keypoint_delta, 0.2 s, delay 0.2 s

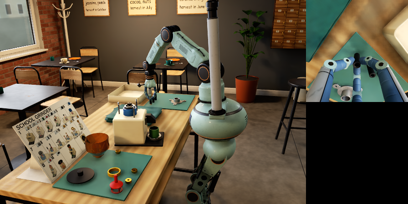R -40 674 2041, 1 100 0, 8 0 100, 11, tips 0 -15 146, 12 7 146, -11 6 146. Base. Camera 738, -1 33 94, 100 3 0

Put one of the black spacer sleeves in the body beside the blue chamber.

R495434483501500511499501489t500514492i481489488m519489488
